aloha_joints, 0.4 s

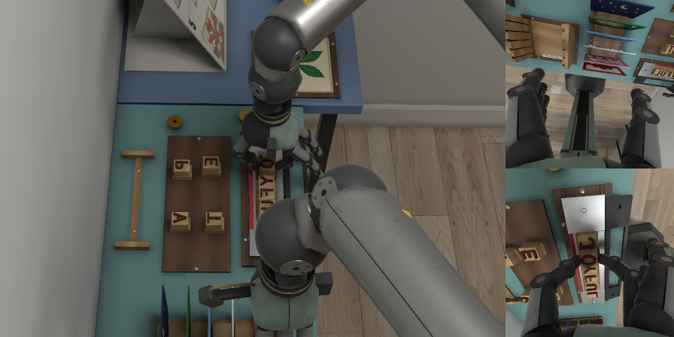R joints 115 66 -131 111 -72 3 -44, 445 -404 46, -3 -1 -100, -100 8 2, 22, tips 0 -22 144, 23 87 140, 0 18 146, -23 87 140. L joints 131 4 -114 96 -65 38 -88, 485 -28 251, 0 0 -100, 0 -100 0, 126, tips 0 76 145, 23 -74 147, 0 -74 147, -23 -74 147. Torso joints 711. Base. Camera 597 361 1214, -9 -54 -84, -99 9 5
[2.286, 0.072, -1.991, 1.677, -1.132, 0.671, -1.539, 1.00, 0.000, 0.076, 0.145, 0.023, -0.074, 0.147, 0.000, -0.074, 0.147, -0.023, -0.074, 0.147, 2.011, 1.158, -2.282, 1.940, -1.252, 0.058, -0.762, 0.17, 0.000, -0.022, 0.144, 0.023, 0.087, 0.140, 0.000, 0.018, 0.146, -0.023, 0.087, 0.140, 0.711, 0.000, 0.000, 0.000]

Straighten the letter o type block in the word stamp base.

[2.286, 0.072, -1.991, 1.677, -1.132, 0.671, -1.539, 1.00, 0.000, 0.076, 0.145, 0.023, -0.074, 0.147, 0.000, -0.074, 0.147, -0.023, -0.074, 0.147, 2.011, 1.157, -2.282, 1.940, -1.252, 0.058, -0.762, 0.05, 0.000, -0.005, 0.138, 0.023, 0.079, 0.145, 0.000, -0.008, 0.134, -0.023, 0.080, 0.144, 0.711, 0.000, 0.000, 0.000]
